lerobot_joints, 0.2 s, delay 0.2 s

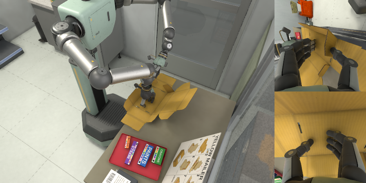R joints 82 25 -105 94 -71 -8 70, 503 -106 860, 0 2 -100, 4 100 2, 36, tips 0 -28 143, 23 25 146, 0 26 146, -23 25 146. L joints 77 52 -107 108 -27 17 51, 456 57 924, -4 -77 -64, 4 64 -77, 56, tips 0 38 145, 23 -36 147, 0 -36 147, -23 -35 146. Torso joints 799. Base. Camera 888 -810 1934, -35 54 -77, 86 52 -3
{"right_j1.pos": 81.8, "right_j2.pos": 25.3, "right_j3.pos": -104.7, "right_j4.pos": 93.5, "right_j5.pos": -71.2, "right_j6.pos": -8.4, "right_j7.pos": 70.2, "right_grip.pos": 29, "right_thumb_x.pos": 0.0, "right_thumb_y.pos": -28.3, "right_thumb_z.pos": 143.4, "right_index_x.pos": 23.0, "right_index_y.pos": 25.5, "right_index_z.pos": 145.9, "right_middle_x.pos": 0.0, "right_middle_y.pos": 25.6, "right_middle_z.pos": 145.9, "right_ring_x.pos": -23.0, "right_ring_y.pos": 24.9, "right_ring_z.pos": 146.0, "left_j1.pos": 76.7, "left_j2.pos": 52.4, "left_j3.pos": -107.1, "left_j4.pos": 108.3, "left_j5.pos": -27.3, "left_j6.pos": 16.7, "left_j7.pos": 50.8, "left_grip.pos": 44, "left_thumb_x.pos": 0.0, "left_thumb_y.pos": 37.9, "left_thumb_z.pos": 145.1, "left_index_x.pos": 23.0, "left_index_y.pos": -35.6, "left_index_z.pos": 146.7, "left_middle_x.pos": 0.0, "left_middle_y.pos": -35.6, "left_middle_z.pos": 146.7, "left_ring_x.pos": -23.0, "left_ring_y.pos": -35.5, "left_ring_z.pos": 146.4, "t1.pos": 798.9, "forward.pos": 0.0, "left.pos": 0.0, "turn_left.pos": 0.0}

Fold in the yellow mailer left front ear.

{"right_j1.pos": 80.8, "right_j2.pos": 25.3, "right_j3.pos": -105.2, "right_j4.pos": 93.0, "right_j5.pos": -70.1, "right_j6.pos": -8.8, "right_j7.pos": 69.2, "right_grip.pos": 31, "right_thumb_x.pos": 0.0, "right_thumb_y.pos": -29.0, "right_thumb_z.pos": 144.6, "right_index_x.pos": 23.0, "right_index_y.pos": 27.4, "right_index_z.pos": 146.6, "right_middle_x.pos": 0.0, "right_middle_y.pos": 27.7, "right_middle_z.pos": 146.7, "right_ring_x.pos": -23.0, "right_ring_y.pos": 26.4, "right_ring_z.pos": 146.6, "left_j1.pos": 70.1, "left_j2.pos": 46.6, "left_j3.pos": -106.0, "left_j4.pos": 105.0, "left_j5.pos": -19.3, "left_j6.pos": 16.4, "left_j7.pos": 50.2, "left_grip.pos": 44, "left_thumb_x.pos": 0.0, "left_thumb_y.pos": 36.3, "left_thumb_z.pos": 144.7, "left_index_x.pos": 23.0, "left_index_y.pos": -35.9, "left_index_z.pos": 146.7, "left_middle_x.pos": 0.0, "left_middle_y.pos": -35.9, "left_middle_z.pos": 146.7, "left_ring_x.pos": -23.0, "left_ring_y.pos": -35.9, "left_ring_z.pos": 146.7, "t1.pos": 798.7, "forward.pos": 0.1, "left.pos": 0.0, "turn_left.pos": 0.0}
